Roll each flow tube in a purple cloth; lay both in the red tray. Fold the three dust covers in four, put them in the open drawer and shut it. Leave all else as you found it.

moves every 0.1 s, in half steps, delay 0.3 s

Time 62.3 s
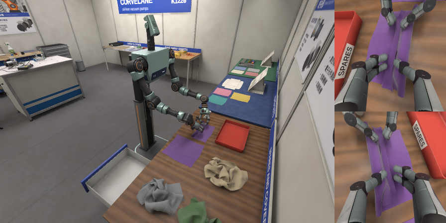C533 R565715506556577531570476433013t500484646i512515647m488515646e464655527 L579715529496580441411524539013t500516645i512486646m488486646e518655610

hold
hold
R495494504 L494494502
R491490505 L491490505
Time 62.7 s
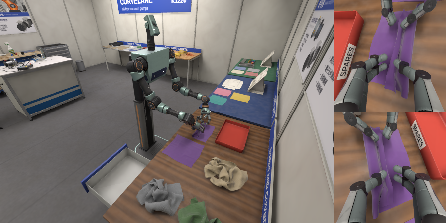C533 R566715506556577531570476433013t500484646i512515647m488515646e465654526 L580715528496580441411524539013t500516645i512486646m488486646e520654610

R490488506 L490488506
R488488509 L488488507
R482492514 L481494512
R472496517 L472498517
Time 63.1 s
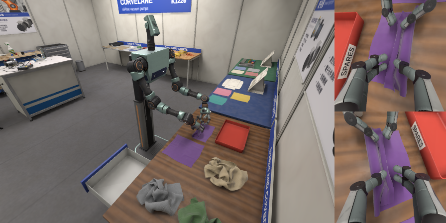C533 R565714506556577530570476433013t500484646i512515647m488515646e464654527 L580714529496580441411524539013t500516645i512486646m488486646e519654610

R469500519 L469498521
R469498521 L469498521
R471498520 L469500519
R472500517 L472500517
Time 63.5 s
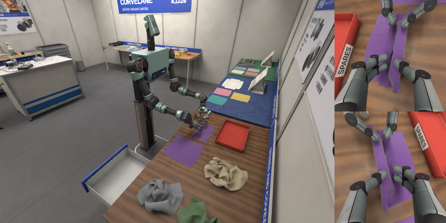C533 R560713509556577530570476433013t500484646i512515647m488515646e460656531 L575713532496581441411524539013t500516645i512486646m488486646e514656612

R483502511 L483502511
R493506505 L493506505
R500508500 L500506500
R500508500 L500506500
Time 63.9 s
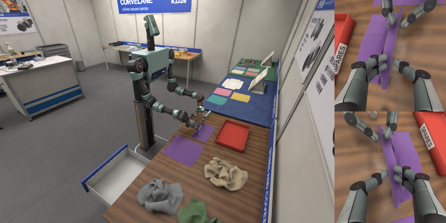C533 R554713513556577530570476433013t500484646i512515647m488515646e454659535 L569713536496580441411524539013t500516645i512486646m488486646e507659616

R498506501 L498506501
R498504501 L498506501
R498502501
hold
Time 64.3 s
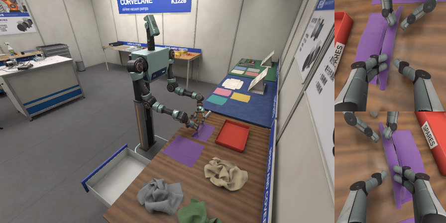C533 R555715513556577531570476433013t500484646i512515647m488515646e454659536 L569715536496580441411524539013t500516645i512486646m488486646e507659616

L499500503
hold
hold
Lm500499500
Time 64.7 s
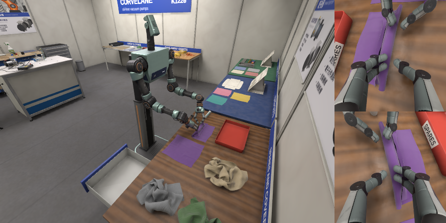C533 R554716513556577531570476433013t500484646i512515647m488514646e454659535 L569716536496580441411524539013t500516645i512486646m488486646e507659616

hold
Rm500500501 Lm500499501
R498500501 L498500501
R498504501 L498502501
R502502499 L501500497
R505498496m500501500 L505498496
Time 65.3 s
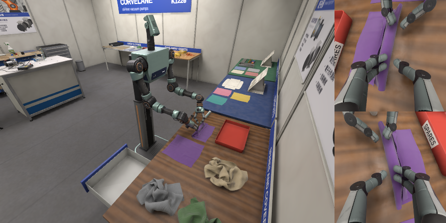C533 R555716513556577531570476433013t500484646i512515647m488514647e454659535 L569716536496580441411524539013t500516645i512486646m488486647e507659616

R507496495 L507498495
R505496496 L507498495
R506496498 L505496496
R506496498 L506496498m500500499
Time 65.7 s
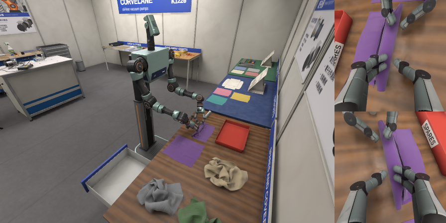C533 R555716513556577530570476433013t500484646i512515647m488514647e454658535 L570716535496580441411524539013t500516645i512486646m488486647e508659616

R507496495 L506496498
R507498495 L507498495
R505498496 L507498495
R505498496 L505498496
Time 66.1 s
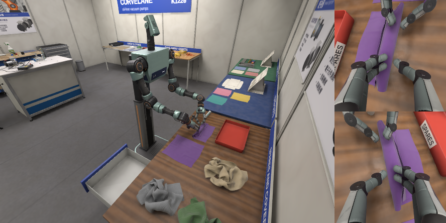C533 R557716512556577531570476433013t500484646i512515647m488515647e456658534 L571716534496580441411524539013t500516645i512486646m488486647e509658615

R507498495 L505498496m500499501
R507498495 L507498495
R507498497 L507498497
R506498498 L506498498
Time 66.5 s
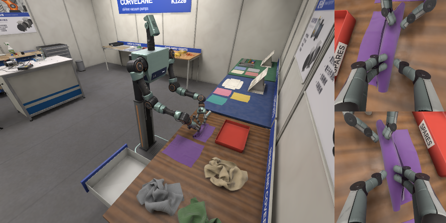C533 R559716510556577531570476433013t500484646i512515647m488515647e458657532 L573716533496581441411524539013t500516645i512486646m488486646e511657614

R505498496 L505498496
R507500495 L505498496
R507500495 L505498496
R505498496 L507500497
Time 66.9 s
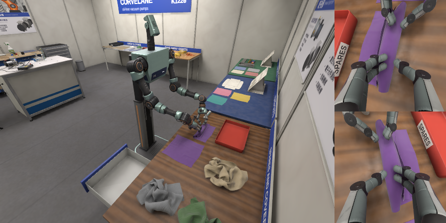C533 R560716510556577531570476433013t500484646i512515647m488515647e459657531 L575716532496580441411524539013t500516645i512486646m488485647e513657613

R505500496 L507500497
R507500497 L505500496
R507500497 L505500496
R506500498m500500499 L507500495
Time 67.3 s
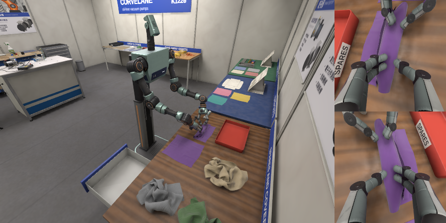C533 R562716508556577531570476433013t500484646i512515647m488515647e461656529 L576716531496581441411524539013t500516645i512486646m488485647e515656612

R505500496 L507500495
R507500495 L505500496
R507500495 L506500498
R505500496m500501501 L506502498
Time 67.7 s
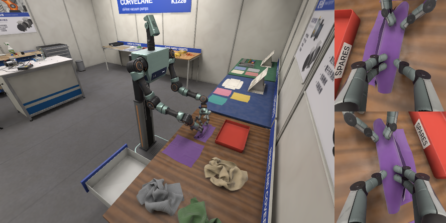C533 R564717507556577531570476433013t500484646i512515647m488514646e463655528 L578717530496580441411524539013t500516645i512486646m488485647e517655611

hold
R500498500 L500498500
hold
hold
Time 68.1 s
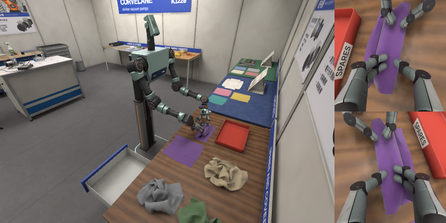C533 R565717506556577531570476433013t500484646i512515647m488514646e464654526 L579718529495581441411524539013t500516645i512486646m488485647e519654610

hold
hold
hold
hold
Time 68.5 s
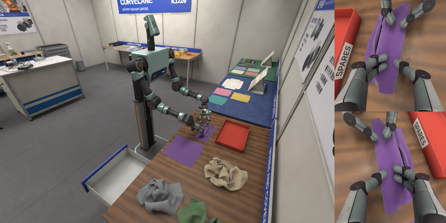C533 R565717506556577531570476433013t500484646i512515647m488515647e465654526 L580717529496581441411524539013t500516645i512486646m488485647e519654610

hold
R498492501 L498494501
R498480501e501484497 L498480501e506482498
R499466503e503464497 L498464501e506464498
R499452503e502454499 L498450501e506454498
R496444501e500456500 L496444501e504456499
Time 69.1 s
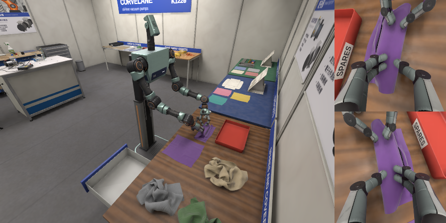C533 R565716506556577531570476433013t500484646i512515647m488515647e464654526 L580717529496581441411524539013t500516645i512486646m488485647e519654610

R496448501e502458499 L496448501e504456499
R498454501e503456497 L498456501e506456498
R498458501e503458497 L499458503e506456498
R500458500e503458497 L499458503e506456498
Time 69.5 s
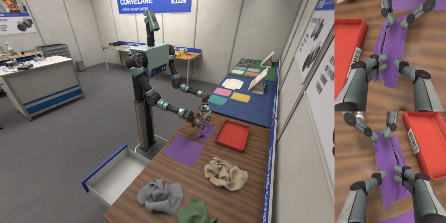C533 R565706506556577530570476433013t500484646i512515647m488515647e464646527 L580706529496580441411524539013t500516645i512486646m488485647e519646610

R498464501e503458497 L498464501e506456498
R498474501e504460494 L498474501e507460497
R498488501
hold
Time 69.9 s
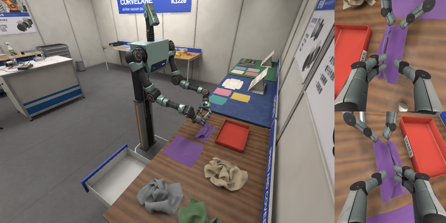C533 R565697506556577531570476433013t500484646i512515647m488515647e464637527 L580697529495581441411524539013t500516645i512486646m488485647e519637610

hold
hold
hold
hold
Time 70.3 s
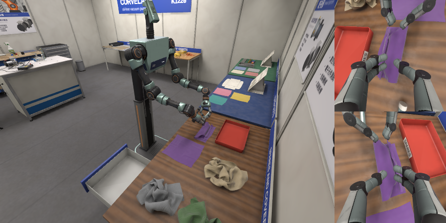C533 R565695506556577531570476433013t500484646i512515647m488515647e465632526 L580695529496580441411524539013t500516645i512486646m488485647e519632610

L497498503 B501500500
L498498505
L498498507 B502498500
L497498508 B503497500
L495498508 B503496501
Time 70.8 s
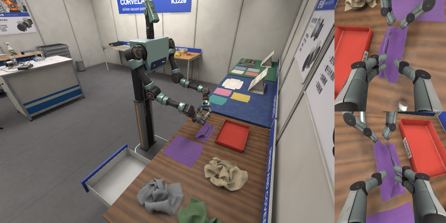C533 R565695506556577531570476433013t500484646i512515647m488515647e465632526 L580695529496580441411524539013t500516645i512486646m488485647e519632610

L495498510 B504496501
L497496514 B504495500
L498496516 B505495500
L496498517 B505494500
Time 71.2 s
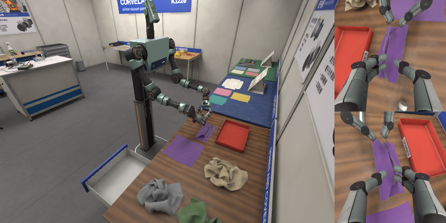C533 R566695504556577531570476433013t500484646i512515647m488515647e465632525 L580695529496580441411524539013t500516645i512486646m488485647e519633610

L494498517 B506493500
L495498519 B507492500
L495498519 B507492500
L495498521 B507492500
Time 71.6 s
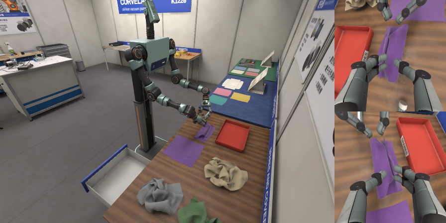C533 R567695501556577531570476433013t500484646i512515647m488515647e466632522 L580695530496580441411524539013t500516645i512486646m488485647e518634609

L495498526 B508491500
L495498526 B509490501
L495500526 B509490501
L495498526500502500500 B509490500
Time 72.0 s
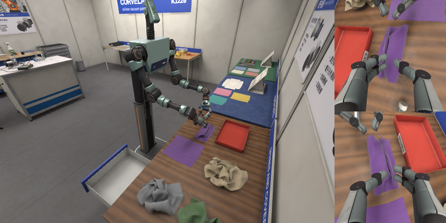C533 R567695496556577531570476433013t500484646i512515647m488515647e466632517 L580695529496580441411524539013t500516645i512486646m488485647e517635608

R498498501 L494498528 B509489500
L493498531 B510488500
L493498533 B510488500
L495498530 B510488500
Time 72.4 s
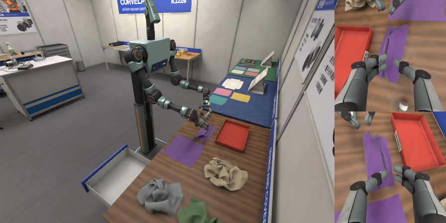C533 R568695491556577531570476433013t500484646i512515647m488515647e467632511 L580695529495580441411524539013t500516645i512486646m488485647e517636607

L495496530 B510488501
L492498533 B511488501
L493498533 B512488500
L493500533 B511487500
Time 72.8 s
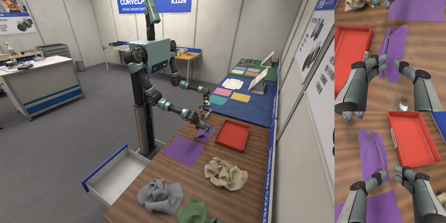C533 R569695484556577531570476433013t500484646i512515647m488515647e468632504 L580695529495580441411524539013t500516645i512486646m488485647e516638606

L493498533 B511487500
L492498533 B511487501
L493496533 B511487501
L494498534 B511487500
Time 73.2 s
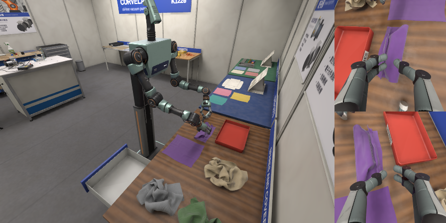C533 R570695477556577531570476433013t500484646i512515647m488515647e469632497 L580695529495580441411524539013t500516645i512486646m488485647e515638605

L493498533 B511488500
L493500533 B511488500
L495498532 B511487500
L495498530 B511487501
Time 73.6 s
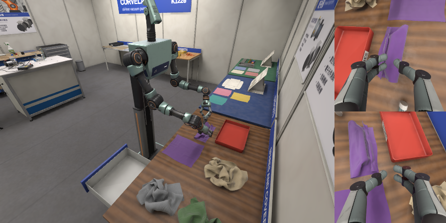C533 R571695469556577531570476433013t500484646i512515647m488515647e470632490 L580695529495581441411524539013t500516645i512486646m488485647e515638605

L492498529 B511488501
L492498529 B510489500
L495498530 B509489500
L496498527 B509489500
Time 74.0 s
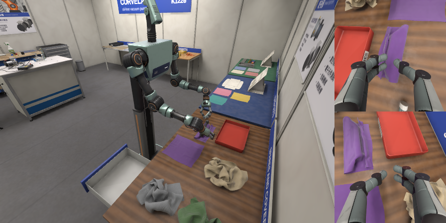C533 R573695462556577531571476433013t500484646i512515647m488515647e472632482 L580695529496580441411524539013t500516645i512486646m488485647e515637605

L494498528 B509490500
L494498524 B509490500
L494498524 B508490501
L494500524 B508491501
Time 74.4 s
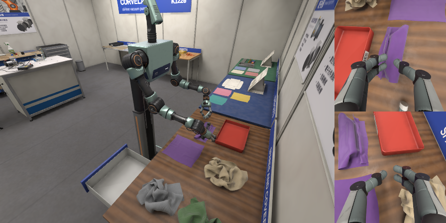C533 R574695456556577531570476433013t500484646i512515647m488515647e473632476 L580695529495580441411524539013t500516645i512486646m488485647e516636605

L493498522500502500500 B508492500
L495498521 B507492500
L496498519 B506493500
L494498517 B506493500
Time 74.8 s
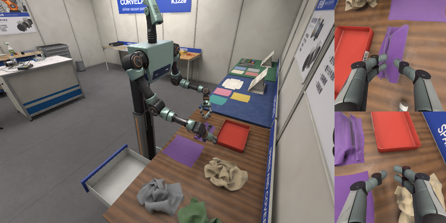C533 R575695450556577531571476433013t500484646i512515647m488515647e474632469 L580695529495581441411524539013t500516645i512486646m488485647e517634605

L495498515 B505494500
L497498514 B504495500
L496498512 B504495500
L495498510 B504496501
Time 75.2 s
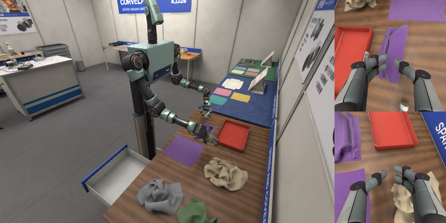C533 R575695447556577531571476433013t500484646i512515647m488515647e474632466 L580695528495580441411524540013t500516645i512486646m488485647e517633605

L497498508 B503497501
L498498507 B502498500
L498498505 B502498500
hold
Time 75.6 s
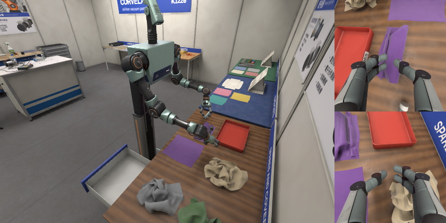C533 R576695444556577531571476434013t500484646i512515647m488515647e475632463 L580695529495581441411524539013t500516645i512486646m488485647e517632605

hold
hold
R483508517508496499500t500494500i500506500m500506500 L496504491509500496500t500506500i500494500m500494500
R466518535517492495500t500486500i500514500m500514500 L495508483516500492500t500514500i500485500m500486500
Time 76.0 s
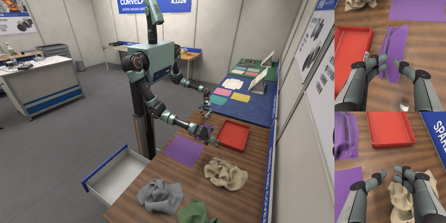C533 R576695443556577531571476434013t500484646i512515647m488515647e475632462 L581695528495581441411524539013t500516645i512486646m488485647e518631605

R459522538519492495500t500478500i500522500m500521500 L494508479520502490500t500522500i500478500m500478500
R461520537519492495500t500482500i500518500m500518500 L493510477520502490500i500481500
R461522539522490496500 L495510476520500490500
R461522539522490496500 L496510478520500490500i500495500
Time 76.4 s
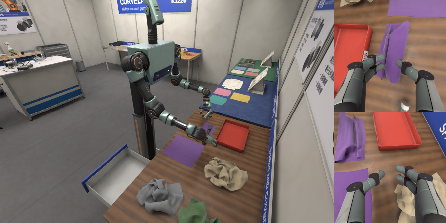C533 R572698449556573539573480434031t500475646i512523647m488523647e473633462 L580697526498585447412524542030t500525645i512477647m488477647e516633601

R461522539520492496500 L496510480520500490500
R462522541520492496500 L495510481520500490500
R462522541519490495500 L494512479520500490500
R463520538519490495500 L495512481520500490500
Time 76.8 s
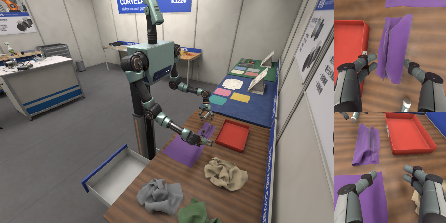C533 R564702457555564554577487437059t500461646i512537647m488537647e468635462 L580699522504592461414524546059t500538645i512462647m488463647e511637589

R464520540520492496500 L495512481520502490500
R464522540520492496500 L494510479520502490500
R462524541520490496500 L496512478520500490500
R465518537517492495500 L497510482518500491500
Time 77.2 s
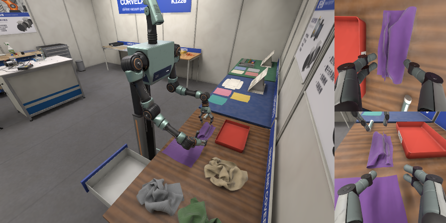C533 R556707466553553566580494441059t500461646i512537647m488538647e466635462 L579702518511596475416522549059t500539645i512462647m488463647e506639576

R477510524511494496500 L496506489510500494500
R490502508504498499500 L497500497504500499500
hold
hold
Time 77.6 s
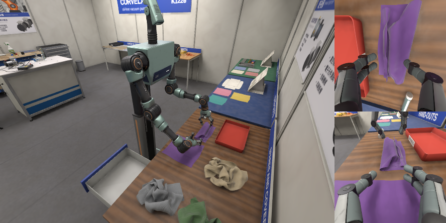C533 R548712475550541576584499445059t500461646i512537647m488538647e467635460 L579705513517598488418521553059t500539645i512462647m488463647e502639564

hold
hold
hold
R497500499
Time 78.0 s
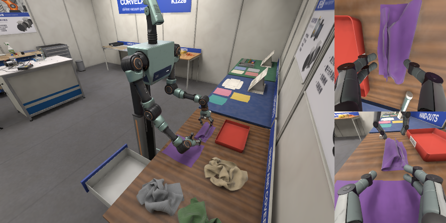C533 R548712475550541577584500445059t500461646i512537647m488538647e468634459 L578705513517598489418521553059t500539645i512462647m488463647e502639563

L498498501
hold
hold
L498512501503500503500t500495500i500505500m500505500
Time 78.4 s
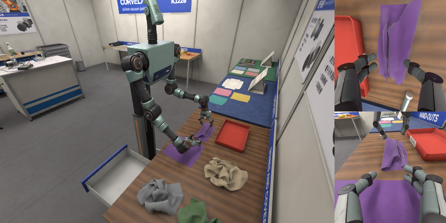C533 R548712475550541577584500445059t500461646i512537647m488538647e468634459 L578705513517598489418521553059t500539645i512462647m488463647e502639563

L499524503505500509500
L501528502506500510500t500495500i500505500m500505500
L501528502506500510500t500495500i500505500m500505500
L501528504506500510500t500495500i500505500m500505500
L501526504505500509500t500497499i500503499m500503499
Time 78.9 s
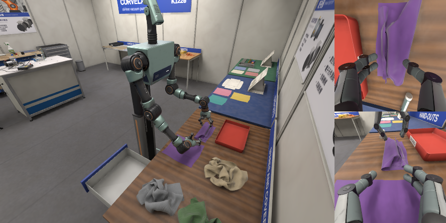C533 R548712475550541577584500445059t500461646i512537647m488538647e468634459 L578708513514599491417517553053t500535645i512465647m488466647e504639562

L499520503504500505500t500490498i500508498m500509498
L498516501t500497500i500503500m500503500
L498512501t500493499i500506499m500506499
L498512501t500504501i500498501m500497501
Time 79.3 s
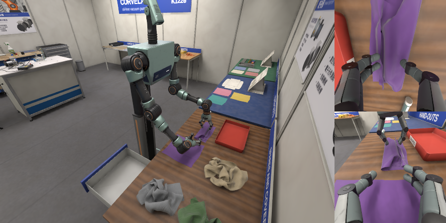C533 R548712475550541576584500445059t500461646i512537647m488538647e468634459 L579715514507600496416508554043t500530645i512470647m488471647e510639560

L498512501
L498512501
L500512500
L498512501
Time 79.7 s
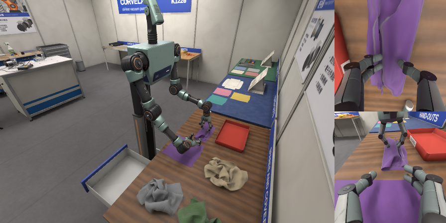C533 R548712475550541577584500445059t500461646i512537647m488538647e468634459 L579718514506600497416507554032t500525644i512475646m488476646e512638559

L498506501
hold
hold
Li500501500m500501500
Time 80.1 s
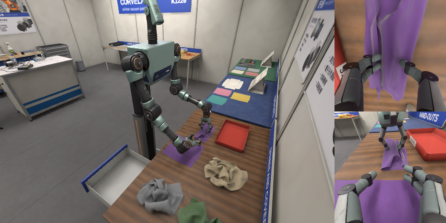C533 R548712475550541577584500445059t500461646i512537647m488538647e468634459 L579721514506600496416507554039t500529645i512472647m488472647e513638559

L500498500t500496500i500505500m500505500
L502498499
L504498499t500496500i500505500m500505500
Lt500496500i500505500m500505500
L502498499t500496500i500505500m500505500
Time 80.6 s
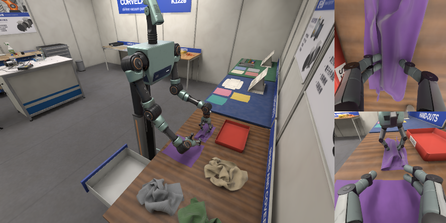C533 R548712475550541577584500445059t500461646i512537647m488538647e468634459 L579722514506600496416507554035t500527645i512475647m488475647e513638559

Lt500496500i500505500m500505500
Lt500495500i500506500m500506500
Lt500497500i500506500m500507500
Lt500499499i500507499m500507499
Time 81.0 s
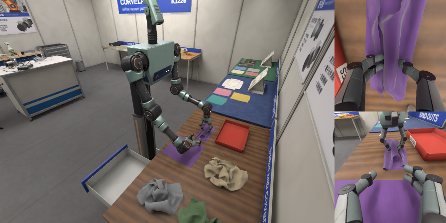C533 R548712475550541577584500445059t500461646i512537647m488538647e468634459 L580722513506600496416507554029t500524646i512479647m488479647e514638558

Li500508499m500509499
Li500508499m500504499
Lt500498500i500508499
Lt500498499i500509498
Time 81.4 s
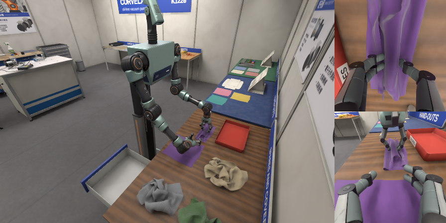C533 R548712475550541577584500445059t500461646i512537647m488538647e468634459 L580722513506600496416507554028t500527646i512481648m488481648e514638558

Lt500495499i500506498m500506498
Lt500489497i500509496m500509497
Lt500484496i500512495m500513496
Lt500483495i500513495m500513495
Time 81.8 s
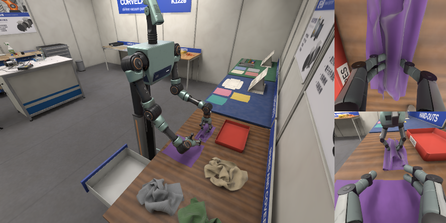C533 R548712475550541577584500445059t500461646i512537647m488538647e468634459 L580722513506600496416507554028t500529646i512484648m488483648e514638558

hold
hold
L496494501
L496488501
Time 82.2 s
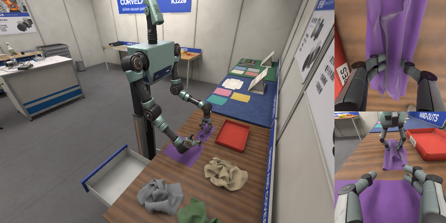C533 R548712475550541577584500445059t500461646i512537647m488538647e468634459 L580722513506600496416507554027t500529646i512485647m488484647e514638558

L496484501
L498482501
L496482501
L496484501
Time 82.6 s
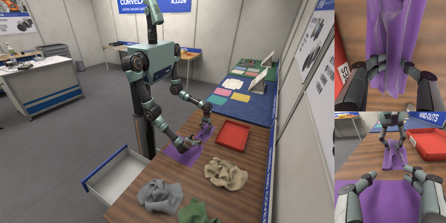C533 R548712475550541577584500445059t500461646i512537647m488538647e468634459 L579720513506600496416507554027t500529646i512485647m488485647e513638558

L497484503
L497482503
L496480501501500502500
L496480501504500505500
